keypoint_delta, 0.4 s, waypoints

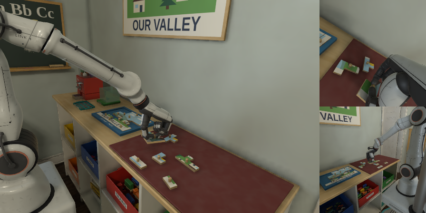R 1 421 761, 0 100 -1, 87 1 50, 0, tips 24 52 154, 26 80 156, 10 64 89, -14 61 79, -32 59 72. Base. Camera 479, 2 33 94, 100 -5 0

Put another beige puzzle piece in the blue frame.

R467499559505501496492501510t501505498i501495497m500500500r500500500l501500500 B500500500
